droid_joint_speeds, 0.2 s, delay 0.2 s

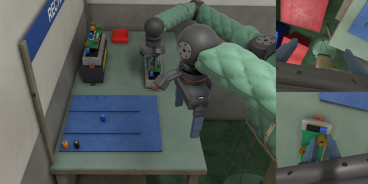R joints 81 82 -69 132 -84 100 127, 530 -420 116, 0 0 -100, 97 23 0, 24. L joints 134 50 -104 115 -57 97 -117, 607 208 368, 0 0 -100, 0 -100 0, 110. Torso joints 516. Base. Camera 853 729 876, -17 -77 -61, -98 21 2

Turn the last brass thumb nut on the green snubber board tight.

[0.00, 0.00, 0.00, 0.00, 0.00, 0.00, 0.01, 0.65, 0.00, 0.00, 0.00, 0.00, 0.00, 0.00, 0.00, 0.00, 0.000, 0.000, 0.000, 0.00]
